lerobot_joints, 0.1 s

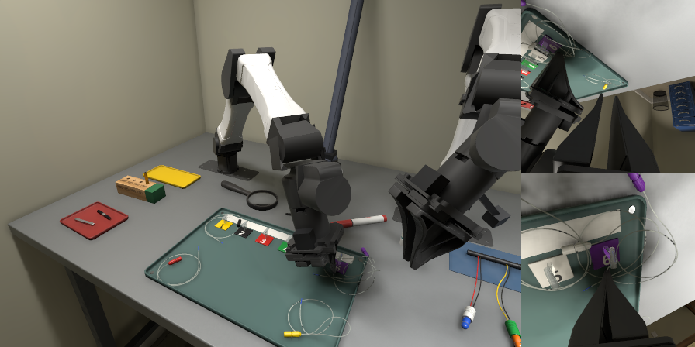R joints 51 41 75 41 82 49, 330 128 15, 13 38 -92, -10 92 37, 0. L joints 1 -10 117 48 64 -44, 359 247 115, 37 -44 -82, 77 63 1, 14. Camera 751 217 422, -77 -44 -46, -49 87 -1
{"right_j1.pos": 51.3, "right_j2.pos": 41.1, "right_j3.pos": 75.1, "right_j4.pos": 41.4, "right_j5.pos": 82.0, "right_j6.pos": 48.7, "right_grip.pos": 0, "left_j1.pos": 1.1, "left_j2.pos": -9.6, "left_j3.pos": 117.0, "left_j4.pos": 47.7, "left_j5.pos": 64.1, "left_j6.pos": -43.9, "left_grip.pos": 18}

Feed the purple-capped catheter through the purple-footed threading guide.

{"right_j1.pos": 52.8, "right_j2.pos": 37.2, "right_j3.pos": 81.4, "right_j4.pos": 36.4, "right_j5.pos": 86.0, "right_j6.pos": 51.2, "right_grip.pos": 0, "left_j1.pos": 1.1, "left_j2.pos": -9.6, "left_j3.pos": 117.0, "left_j4.pos": 47.7, "left_j5.pos": 64.1, "left_j6.pos": -43.9, "left_grip.pos": 18}
